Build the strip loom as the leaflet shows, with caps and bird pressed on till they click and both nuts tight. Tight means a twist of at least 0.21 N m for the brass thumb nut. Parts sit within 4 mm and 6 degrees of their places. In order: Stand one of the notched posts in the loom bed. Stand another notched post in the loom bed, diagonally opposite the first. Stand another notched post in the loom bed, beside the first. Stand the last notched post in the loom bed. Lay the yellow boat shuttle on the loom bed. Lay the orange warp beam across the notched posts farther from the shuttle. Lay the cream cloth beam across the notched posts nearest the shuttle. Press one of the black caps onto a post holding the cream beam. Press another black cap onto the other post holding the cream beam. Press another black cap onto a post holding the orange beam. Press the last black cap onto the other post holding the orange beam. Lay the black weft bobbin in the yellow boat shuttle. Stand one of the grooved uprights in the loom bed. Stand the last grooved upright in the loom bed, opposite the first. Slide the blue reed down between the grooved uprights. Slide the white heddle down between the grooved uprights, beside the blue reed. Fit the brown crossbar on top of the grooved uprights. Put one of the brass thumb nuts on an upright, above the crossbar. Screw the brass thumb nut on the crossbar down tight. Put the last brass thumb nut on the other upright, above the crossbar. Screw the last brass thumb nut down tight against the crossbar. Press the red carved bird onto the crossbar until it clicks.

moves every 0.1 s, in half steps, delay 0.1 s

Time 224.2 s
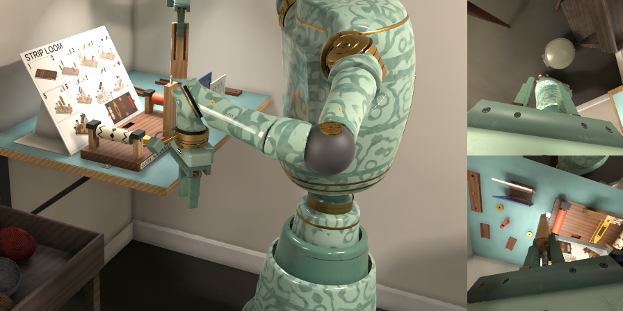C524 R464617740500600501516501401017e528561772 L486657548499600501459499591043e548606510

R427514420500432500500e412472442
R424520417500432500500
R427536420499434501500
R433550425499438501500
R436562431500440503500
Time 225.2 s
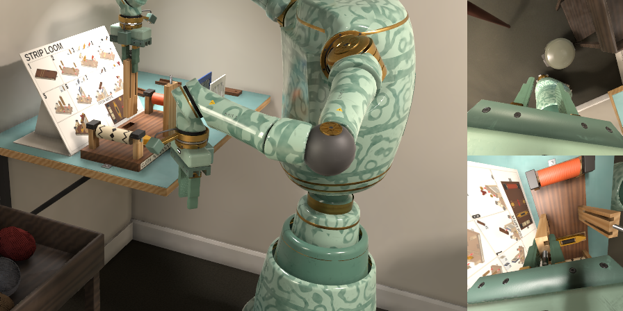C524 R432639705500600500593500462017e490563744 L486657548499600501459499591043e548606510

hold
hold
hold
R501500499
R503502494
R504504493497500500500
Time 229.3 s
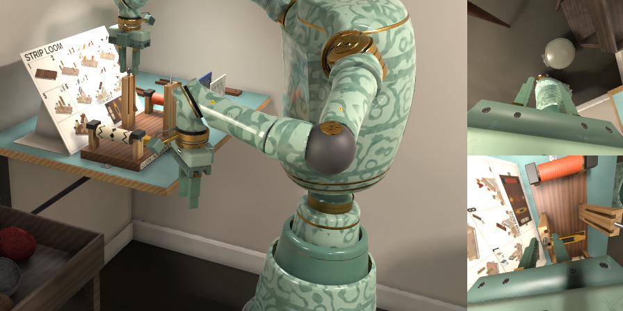C524 R432636703500600499593500463029e489562743 L486657548499600501459499591043e548606510

R528460535500546500500
R537492546499562499500e536488537
R538510547499566499500e536498540
R541518547500568497500e535502539
R541518547501568499500
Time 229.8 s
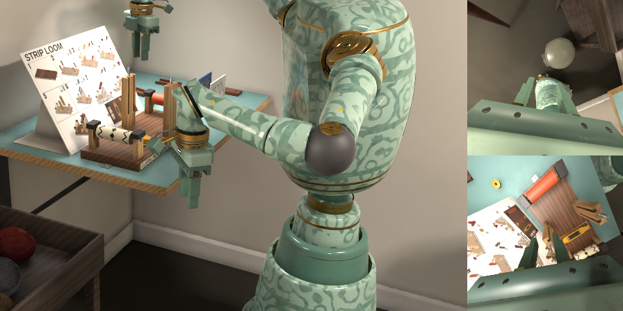C524 R440630713500600499566499424029e498556751 L486657548499600501459499591043e548606510

R541520547501568499500
R541520547500568500500
R539520548500568500500
R539518546499568499500
R539518546500568497500
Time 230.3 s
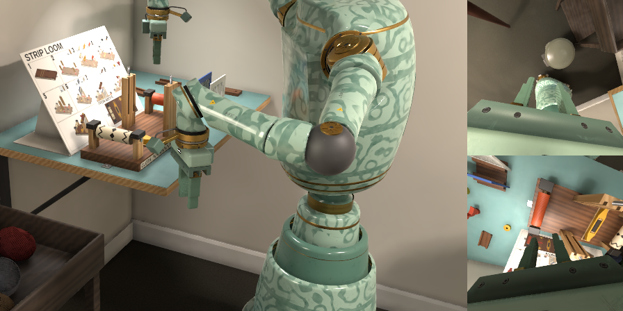C524 R450635726500600499509499400029e509556760 L486657548499600501459499591043e548606510

R539518546501568499497e542512531
R539520548501568499500e545512531
R539520548500568500500e545514529
R539518546500568500500e545510526
R539520546501568499500
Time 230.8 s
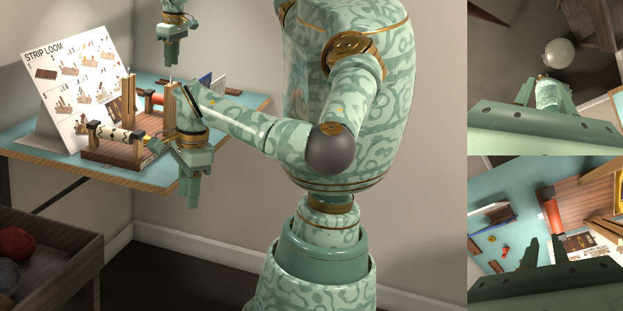C524 R461640738500600499449499414026e520559768 L486657548499600501459499591043e548606510

R539518546501568499500
R541520547500568497500
R539518548500568500500
R539518548501568499500
R541518547501568499500
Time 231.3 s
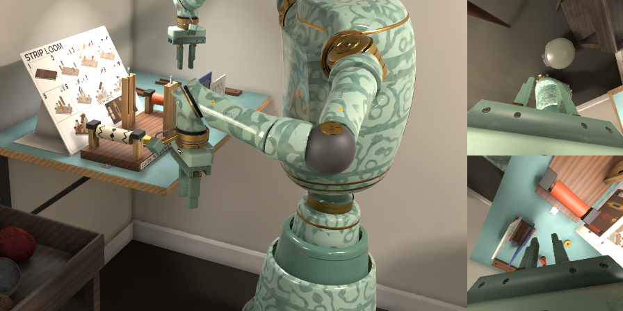C524 R471645750500600499408499460026e531558772 L486657548499600501459499591043e548606510

R539518546501566499500
R539518546500566500500
R539518546499566499500
R534516540501558499500
R526514533501546499500
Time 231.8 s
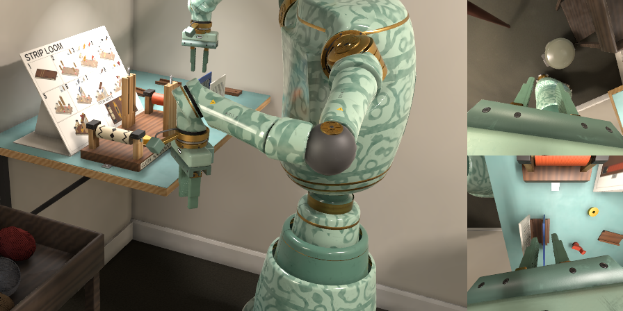C524 R481650762500600499402500520026e537550769 L486657548499600501459499591043e548606510

R516508518500526500500
hold
hold
hold
hold
R497520503501500499500
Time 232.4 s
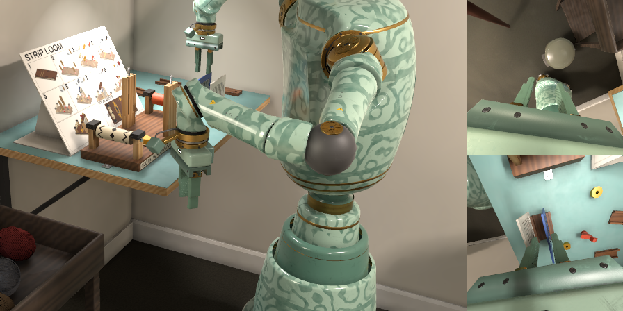C524 R484652766500600499406500535026e538548768 L486657548499600501459499591043e548606510

R494538503
R494546503501502501500
R499540501
R501528499
R500514500
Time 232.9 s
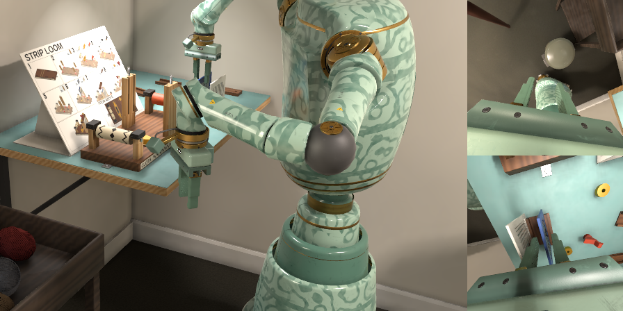C524 R483661766500600500407500536026e534554770 L486657548499600501459499591043e548606510

R500506500
hold
hold
R500498500500500500474
hold
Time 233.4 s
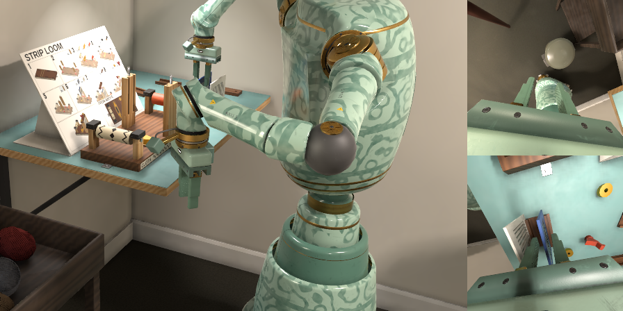C524 R483663766500600500407500536026e533555771 L486657548499600501459499591043e548606510

hold
hold
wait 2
R500466500
R498434496500496500500e525460485
R492414473500482497500e522460482
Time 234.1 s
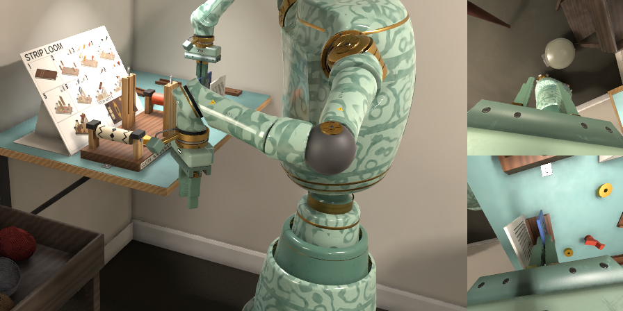C524 R483660766500600500407500536004e534554770 L486657548499600501459499591043e548606510

R483414448498470496500
R471420429497458494500
R465430417496450493500
R464436413496446493500
R465438412494446494500
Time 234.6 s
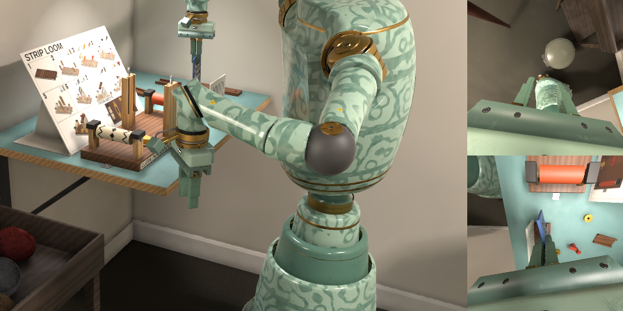C524 R477639752504600499400504508004e535545766 L486657548499600501459499591043e548606510

R464436410493446496500
R464436410493446496500
R462436412491446495500
R464436410491446495500
R462434409490446496500e447500469
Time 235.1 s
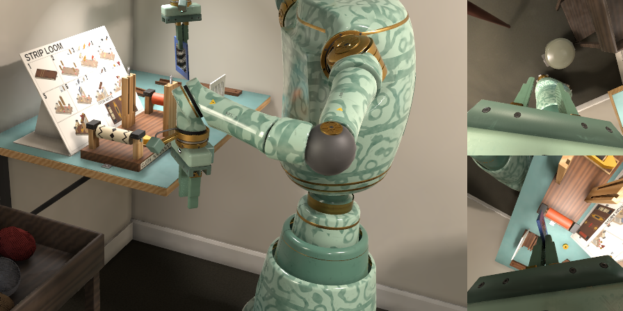C524 R467623729509600498409508460004e524541759 L486657548499600501459499591043e548606510

R464438413490448496500e444516477
R467446424490454496500e447520480
R471452431491458497500e450516477
R474464434493460499500e444534483
R470490424490456499500e434538471
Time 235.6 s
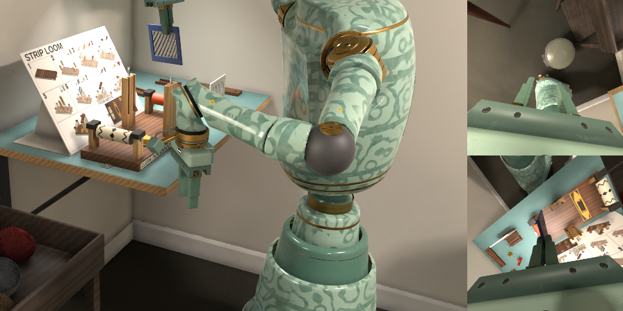C524 R458608708515599495436506424004e510543751 L486657548499600501459499591043e548606510

R465520423489454497500e432536458
R476544444491468497500e450532469
R489554471494484500500
R498536493
R500512500499498501500
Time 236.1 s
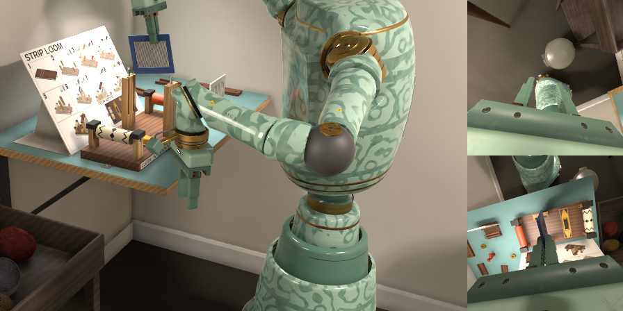C524 R452613692519598494463501407004e496552744 L486657548499600501459499591043e548606510

R500500500
hold
hold
R501502499500500497500
R501504496498500496500
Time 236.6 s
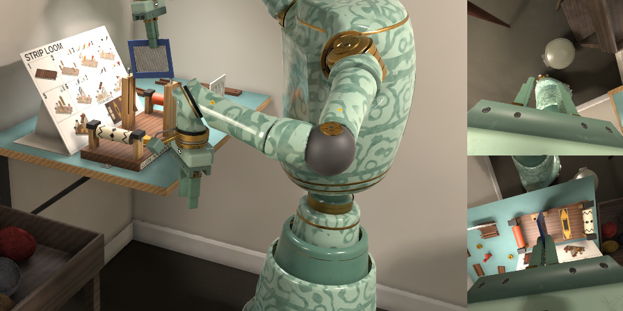C524 R451615692518598493463500407004e495552744 L486657548499600501459499591043e548606510

R500506494497500494500
R501504496497500494500
R501506499498500496500
R500506500500500497500
R499506501
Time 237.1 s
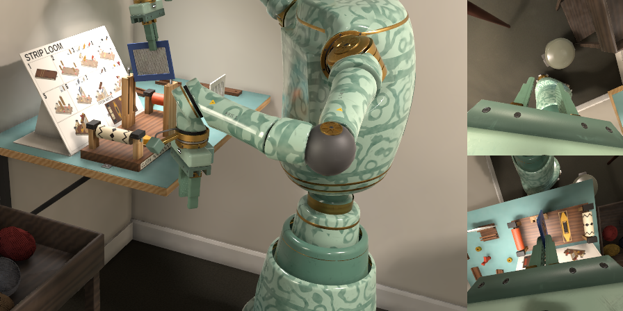C524 R451617691523597492464500407004e494553743 L486657548499600501459499591043e548606510

R499506501499500499500
R497504503
R494502503500500500500
R496504502501500501500
R501506499502500504500
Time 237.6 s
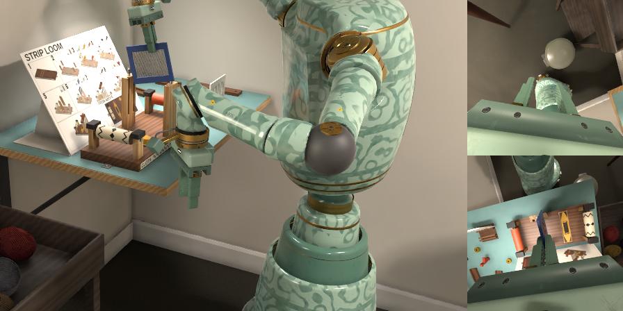C524 R450618691524597491464500407004e493554742 L486657548499600501459499591043e548606510

R506506500502500504500
R506506500502500504500
R506506500502500504500
R504504498
R504504498500500503500
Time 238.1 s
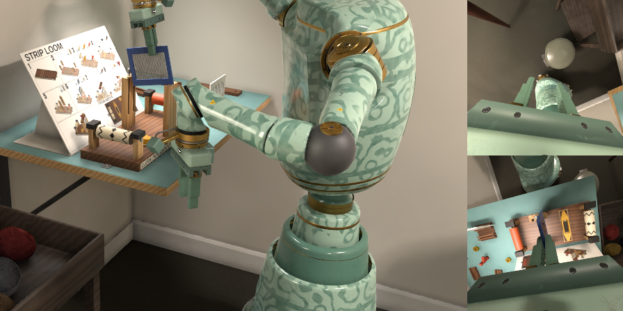C524 R451620691520598492464500407004e493554743 L486657548499600501459499591043e548606510

R504504498
hold
R500504500501500501500
hold
hold
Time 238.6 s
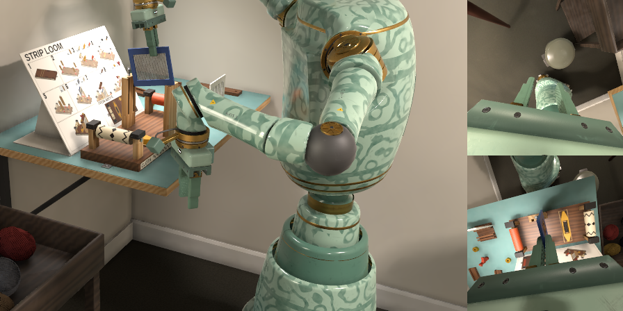C524 R452620691520598492464500407004e494554744 L486657548499600501459499591043e548606510

R501490501
R501476501
R503466500
R503470500
R500480500
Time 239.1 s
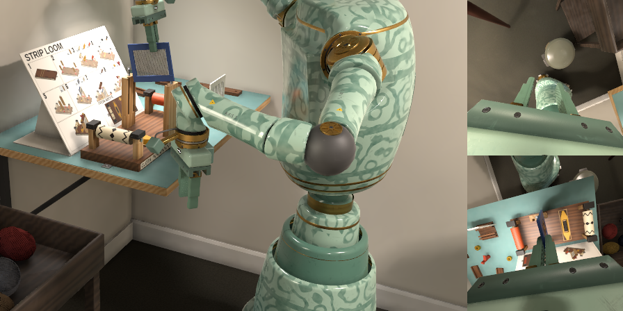C524 R452617691519598493464500407004e495552743 L486657548499600501459499591043e548606510

Re499504501
hold
hold
hold
hold
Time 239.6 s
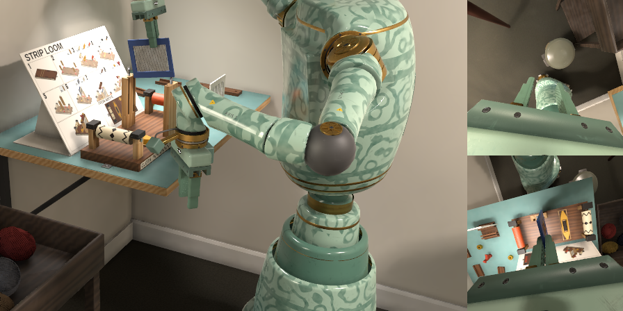C524 R452614691519598493464500407004e495552743 L486657548499600501459499591043e548606510

hold
hold
hold
R503502500500500503500
R503506500502500504500
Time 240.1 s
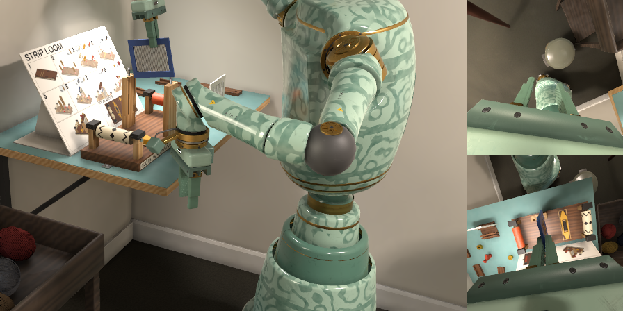C524 R452614691519598493464500407004e495552743 L486657548499600501459499591043e548606510

R503506500502500504500
R501506501502500504500
R503506500502502504500
R503508500502502504500
R503508500502500504500
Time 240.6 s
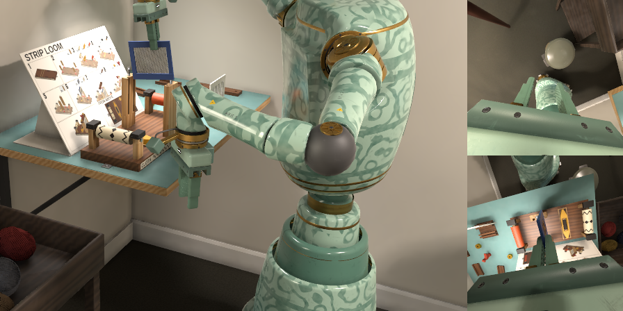C524 R452616691516599494463500407004e495552744 L486657548499600501459499591043e548606510

R503508500
R503506500500500503500
R503506500
R506504500
R508502497
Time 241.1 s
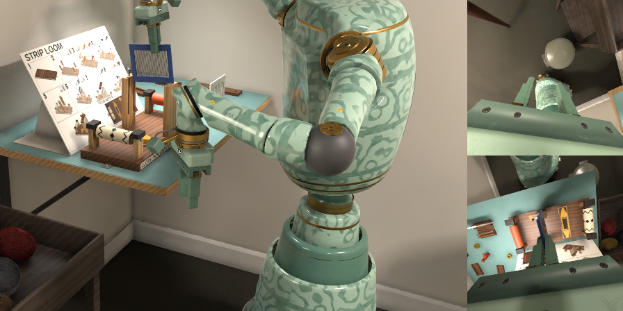C524 R453618691513599495463500407004e496553745 L486657548499600501459499591043e548606510

R506502497
R500504500500500497500
R499506501498500496500
R497506503497500494500
R494506503497500494500
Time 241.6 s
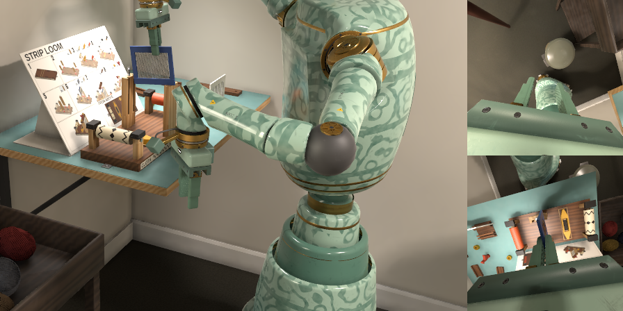C524 R453620690515599494463500407004e495553745 L486657548499600501459499591043e548606510

R494508503498500496500
hold
R500500500500500500500
R503500500500500503500
hold
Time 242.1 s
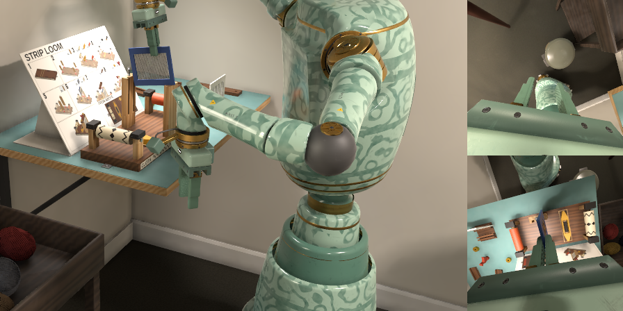C524 R452620691519598493463500407004e494554744 L486657548499600501459499591043e548606510

hold
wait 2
R500500500501500501500
R499492501
R497480503
R497472503499502499500
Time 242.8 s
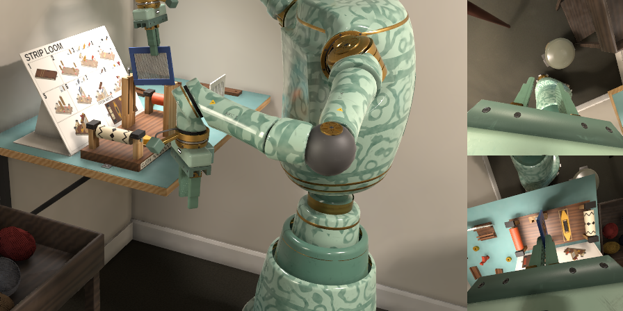C524 R452620691517598493463500407004e495554744 L486657548499600501459499591043e548606510

R499472501
R499482501
R500494500501498499500
hold
R500500500500500500500
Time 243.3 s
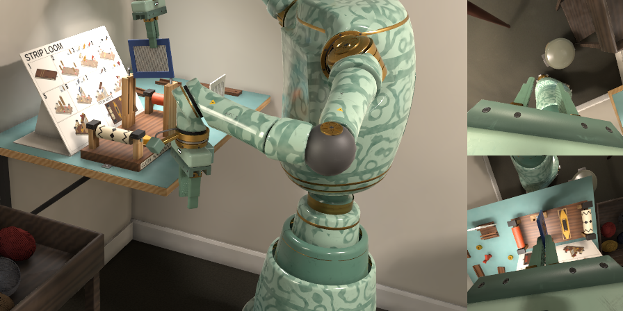C524 R452615691518598493463500407004e495551743 L486657548499600501459499591043e548606510

hold
R501502501499500499500
R503504500498500496500
R501508501
R501508501498500496500
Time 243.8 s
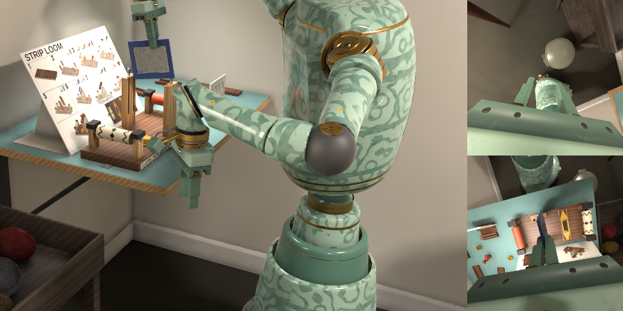C524 R452615691520598492463500407004e495552743 L486657548499600501459499591043e548606510

R501506501
R500506500499500499500
R500506500499500499500
R499506501
R494504503
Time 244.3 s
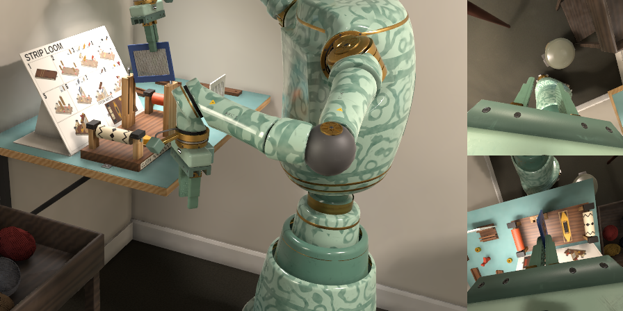C524 R452618691522597491463500407004e494553743 L486657548499600501459499591043e548606510

R494502503
R497502500501500501500
R503506500502500504500
R504508498502500504500
R504506498502500504500
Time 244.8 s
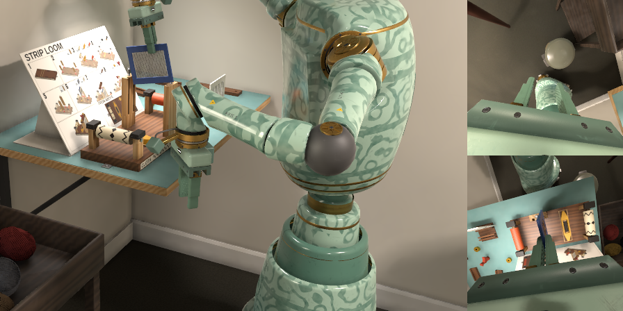C524 R451619692521597492463500407004e494554743 L486657548499600501459499591043e548606510

R504504498
R504504498500500503500
R506504500500500503500
R506504500502500504500
hold
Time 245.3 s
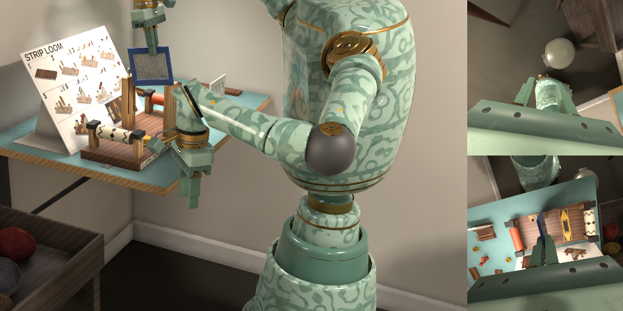C524 R452620691519598492463500407004e494554744 L486657548499600501459499591043e548606510

hold
hold
R501492501
R501478501
R501468499e507490501
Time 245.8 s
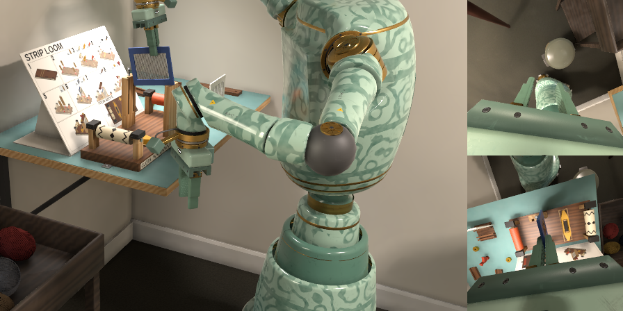C524 R452620691518598493463500407004e495553744 L486657548499600501459499591043e548606510

R501468499e503492497
R501482501
R501494501
hold
hold
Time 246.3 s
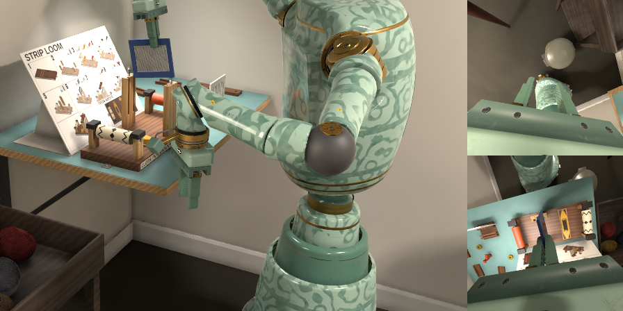C524 R452615691518598493463500407004e496551744 L486657548499600501459499591043e548606510

hold
R500498500
hold
hold
hold
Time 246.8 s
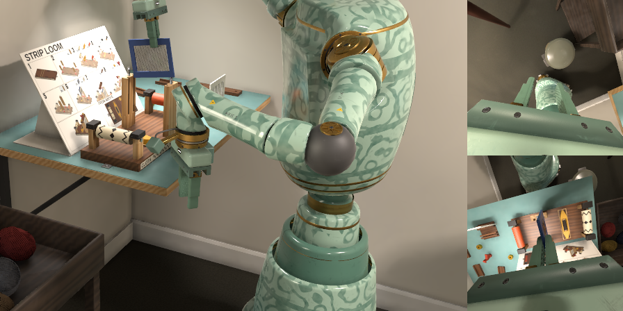C524 R452614691518598493463500407004e496551744 L486657548499600501459499591043e548606510

hold
hold
hold
hold
hold
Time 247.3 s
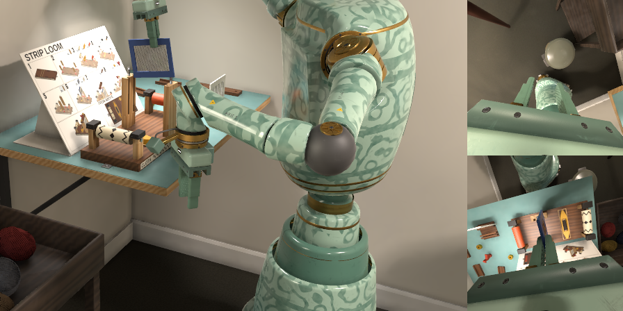C524 R452614691518598493463500407004e496551744 L486657548499600501459499591043e548606510

hold
hold
R501502499
R501506499502500504500
R501510499503500506500
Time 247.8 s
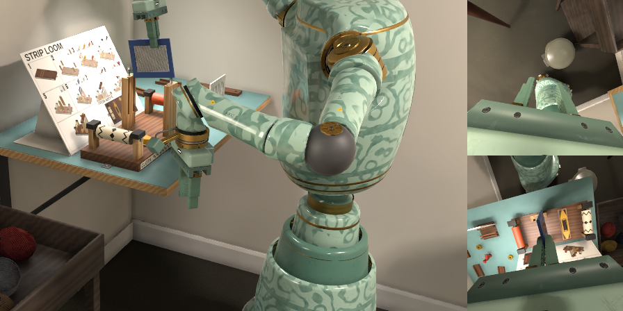C524 R452615691517598493463500407004e496551744 L486657548499600501459499591043e548606510

R500510500502502507500
R501510501502502507500
R503508500502500504500
R503506500
R503508500501500501500
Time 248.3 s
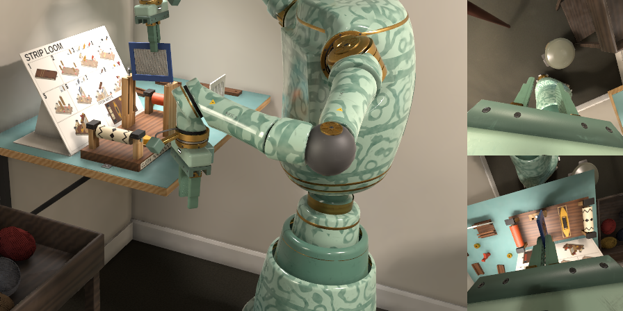C524 R452618691513599495463500407004e496552745 L486657548499600501459499591043e548606510

R504506498
R508502497
R508500497
R503504500499500499500
R499506501498500496500
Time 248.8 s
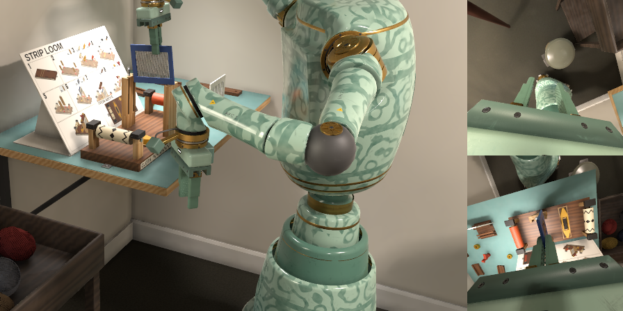C524 R453619690512599495463500407004e496552745 L486657548499600501459499591043e548606510

R496506502497500494500
R496506502497500494500
R494508503498500496500
hold
hold
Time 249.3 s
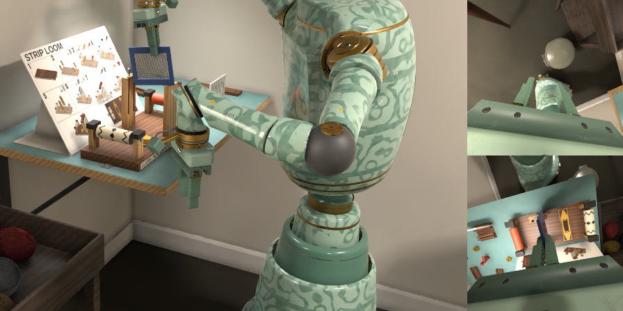C524 R452620691517598493463500407004e495553744 L486657548499600501459499591043e548606510

R499506501
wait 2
R499498501
R499484501
R500472500
R503466500
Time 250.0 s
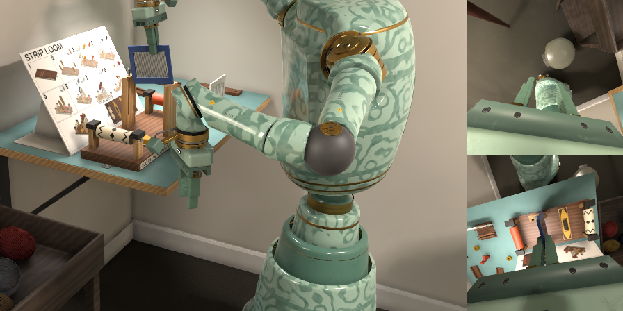C524 R452618691517598493463500407004e495553744 L486657548499600501459499591043e548606510

R501474501e503496500
hold
hold
hold
hold
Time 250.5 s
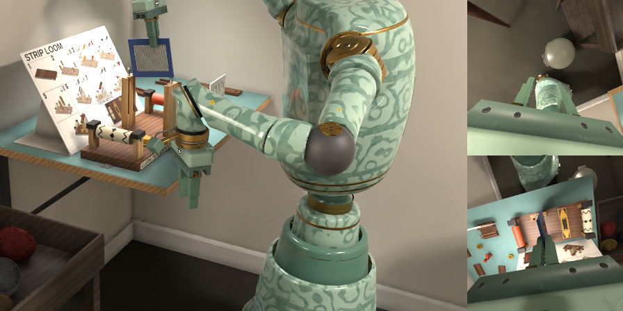C524 R452614691517598493463500407004e496551744 L486657548499600501459499591043e548606510

hold
hold
R500502500499500499500
R500506500498500496500
R500508500498500496500
R500510500498500496500
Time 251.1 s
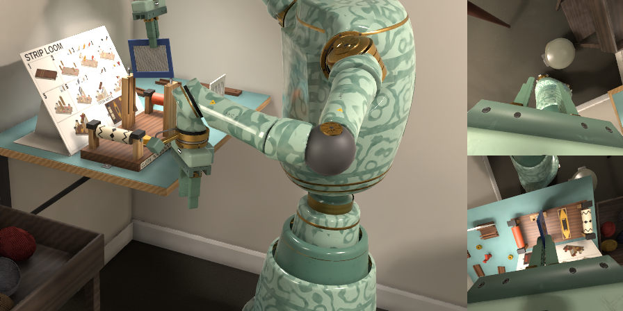C524 R452615691518598493463500407004e495552744 L486657548499600501459499591043e548606510

R500508500498500496500
R499506501
R499506501499500499500
R500508503499500499500
R499506501
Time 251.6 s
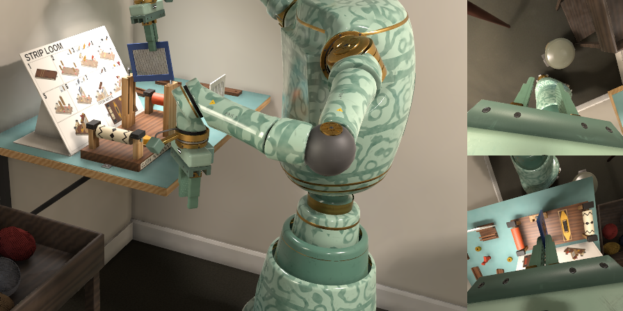C524 R451617691521597492463500407004e494553743 L486657548499600501459499591043e548606510

R494502503
R496502502
R500504500500500503500
R503506500502500504500
R504506498502500504500
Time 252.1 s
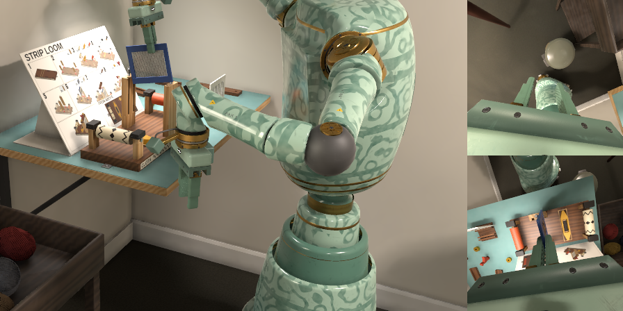C524 R450619692521597491463500407004e494554743 L486657548499600501459499591043e548606510

R504506498502500504500
R506506497
R506504500502500504500
R506504500
hold
